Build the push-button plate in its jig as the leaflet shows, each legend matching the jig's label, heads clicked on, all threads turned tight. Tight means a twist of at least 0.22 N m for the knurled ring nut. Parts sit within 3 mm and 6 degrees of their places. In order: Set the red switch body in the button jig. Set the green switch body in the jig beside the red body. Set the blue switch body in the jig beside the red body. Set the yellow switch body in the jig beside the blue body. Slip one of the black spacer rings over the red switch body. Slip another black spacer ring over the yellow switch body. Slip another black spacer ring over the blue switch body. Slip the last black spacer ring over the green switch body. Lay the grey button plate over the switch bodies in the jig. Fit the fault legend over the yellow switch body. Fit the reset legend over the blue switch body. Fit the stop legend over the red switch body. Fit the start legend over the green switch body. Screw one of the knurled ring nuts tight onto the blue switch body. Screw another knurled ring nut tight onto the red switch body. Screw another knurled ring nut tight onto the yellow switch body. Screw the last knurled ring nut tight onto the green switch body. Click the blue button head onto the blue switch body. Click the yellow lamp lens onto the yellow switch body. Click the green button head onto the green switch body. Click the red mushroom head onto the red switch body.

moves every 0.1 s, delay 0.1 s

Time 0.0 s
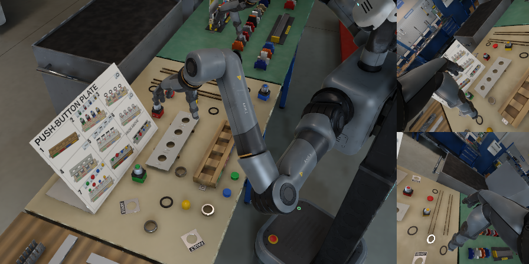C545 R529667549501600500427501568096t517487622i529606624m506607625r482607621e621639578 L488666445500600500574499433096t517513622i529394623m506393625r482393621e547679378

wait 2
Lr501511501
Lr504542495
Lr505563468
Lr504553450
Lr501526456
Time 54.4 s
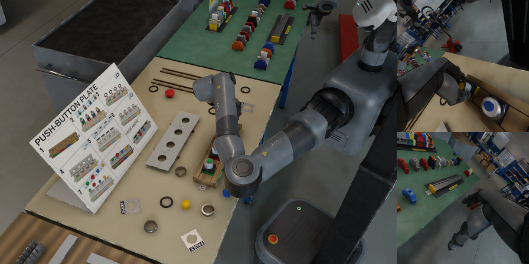C545 R630706621500600500513500599096t517487622i529606623m506607625r482607621e711644567 L529727493500600500423499436023t517474623i525436625m506435625r486458557e530684396

Lt500501500i500499500
L501497500t500502500i500498500m500497500
L501494500t500502500i500498500m500497500
L500488500t500504500i501494500m500493500r500500501
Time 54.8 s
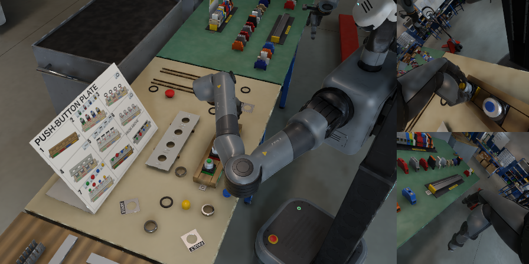C545 R630706621500600500513500599096t517487622i529606623m506607625r482607621e711644567 L530726494500600500423500436027t517477624i525434625m506433625r486458557e530683396

L499483500t500509500i501489500m500489500r500501505
L500488499t500509500i501489500m500489500r500502506
Lt500505500m500493499r500502507
L500500500r500501505
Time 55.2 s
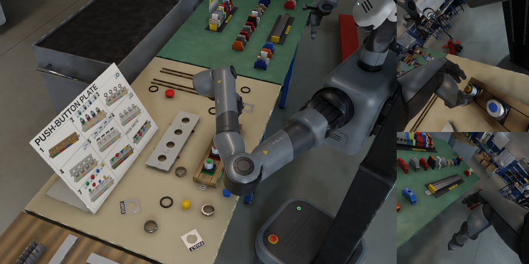C545 R630706621500600500513500599096t517487622i529606623m506607625r482607621e711644567 L530721494500600500423500436047t517486624i526423625m506422625r487459562e529682396

Lr500500504
hold
Lt500503501i501496501m500505498
Lt499511501i501487501m500517489
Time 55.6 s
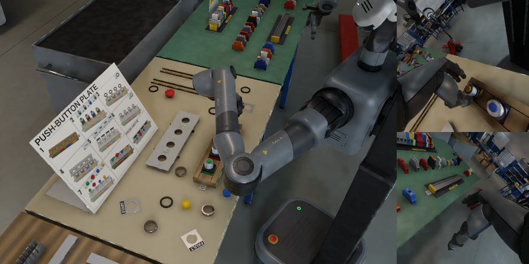C545 R630706621500600500513500599096t517487622i529606623m506607625r482607621e711644567 L530721494500600500423500436049t517486624i526421625m506421624r487460566e529682396

Lt500520500i502479500m500530472
Lt500522498i502479498m500530459
Lt500517497m500516465
Lt500509498m500506479
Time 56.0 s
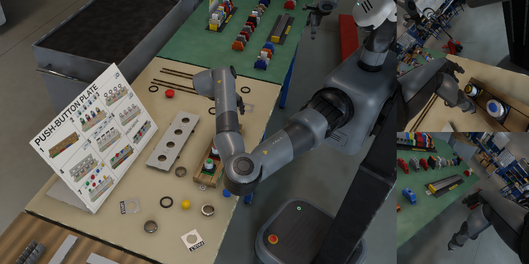C545 R630706621500600500513500599096t517487622i529606623m506607625r482607621e711644567 L530721494500600500423500436065t517507623i529398625m506454590r487459567e529682396

Li500498499m500501492
Lm500501496
Li500499500
Lm500500499
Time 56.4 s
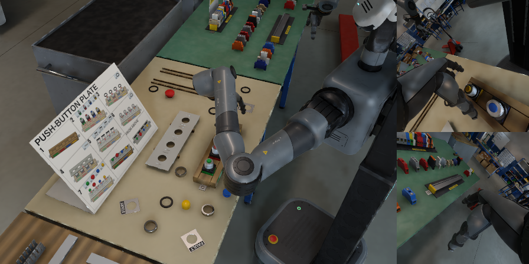C545 R630706621500600500513500599096t517487622i529606623m506607625r482607621e711644567 L530721494500600500423500436071t516513622i529395624m506456575r487459567e529682396

hold
hold
L494501506500496500500t500492502i499505502
L486502513500491500500t500487502i499510501
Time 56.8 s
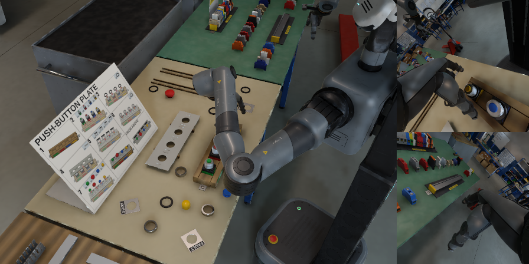C545 R630706621500600500513500599096t517487622i529606623m506607625r482607621e711644567 L530721494500600500423500436072t516513622i529394624m506456575r487459567e529682396

L475503522501485500500t500486502i499511501
L467505529501479500500i499511499
L461506536500475500500i499511493
L457505540500473500500i499512488
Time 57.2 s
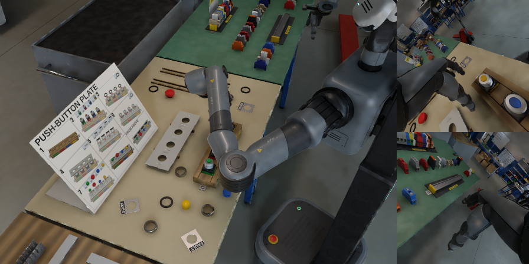C545 R630706621500600500513500599096t517487622i529606623m506607625r482607621e711644567 L518723504500600500442500418049t517498626i528409625m506456575r487459567e526685401

L455505541501472500500t500499496i499510485
L455506540501471501500t500494491i500503493
L455506540501471501500t500491486i500502495
L455506541501471501500t500490490i500502499
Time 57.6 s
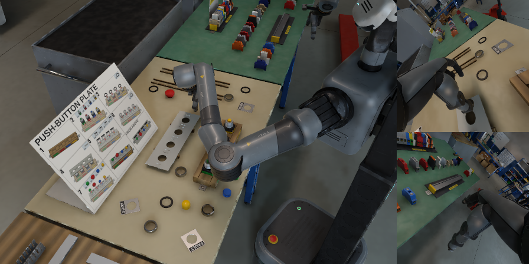C545 R630706621500600500513500599096t517487622i529606623m506607625r482607621e711644567 L501725519501600500475500403040t517495622i527421611m506456575r487459567e521690414

L455506541501471501500t500493502i499509496m500500498r500500498
L456507541501472501500t500501500i500500499m500501500r500501500
L456508541501472501500t500500498i500501500m500500501
L455509541500471501500t501493494i500503500m500500499r500500499
